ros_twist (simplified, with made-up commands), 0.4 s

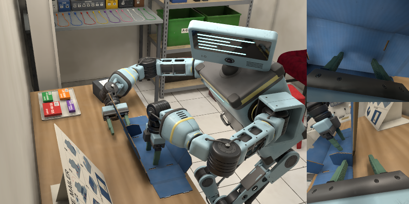R 609 -48 42, -3 90 -44, 100 2 -3, 64. L 523 116 15, 9 0 -100, 3 100 0, 84. Base. Camera 915 1154 917, -30 -81 -51, -94 33 3

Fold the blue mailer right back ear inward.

right_twist: {linear: {x: -0.051, y: 0.042, z: -0.004}, angular: {x: 0.29, y: 0.01, z: -0.01}}
right_gripper: {position: 0.026}
left_twist: {linear: {x: 0.000, y: 0.000, z: 0.000}, angular: {x: 0.00, y: 0.00, z: 0.00}}
left_gripper: {position: 0.085}
cmd_vel: {linear: {x: 0.000, y: 0.000}, angular: {z: 0.000}}
